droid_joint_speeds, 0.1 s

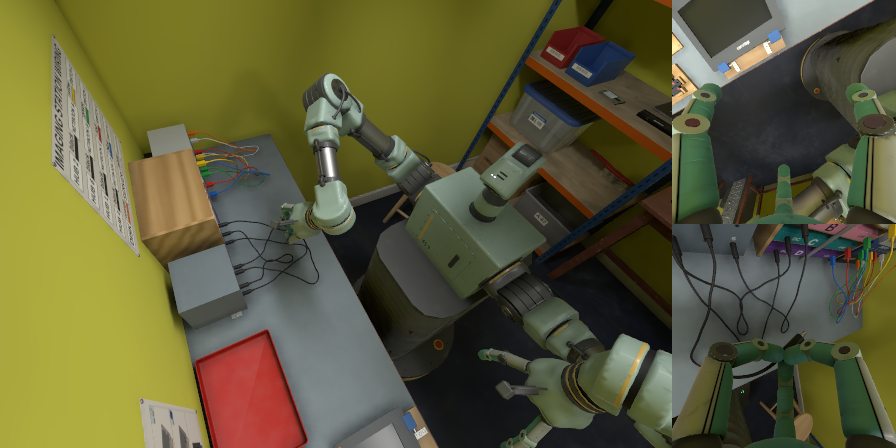R joints 137 28 -123 119 -118 119 -16, 439 -257 996, 21 -56 -80, -67 -68 30, 2, tips 0 -8 133, 7 4 129, -7 6 133. L joints 154 63 -103 114 -114 161 -101, 270 336 1125, 0 0 -100, 0 -100 0, 142, tips 0 82 147, 71 -41 147, -71 -41 147. Torso joints 222. Base. Camera 620 194 1714, -34 -45 -82, -87 49 9

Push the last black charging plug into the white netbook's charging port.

[0.20, 0.60, -0.22, 0.29, -0.36, -0.57, -0.86, 1.00, 0.000, 0.000, 0.000, 0.000, 0.000, 0.000, 0.000, 0.000, 0.000, 0.00, 0.00, -0.01, 0.00, 0.00, 0.00, -0.01, 0.00, 0.000, 0.000, 0.000, 0.000, 0.000, 0.000, 0.000, 0.000, 0.000, 0.000, 0.000, 0.000, 0.00]
